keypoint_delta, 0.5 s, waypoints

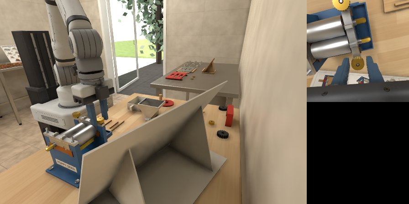R -176 246 447, 0 100 1, 55 -1 83, 32. Base. Camera 1245, -1 39 92, 100 2 0

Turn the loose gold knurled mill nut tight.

R501501499551499498447499505 B500500500
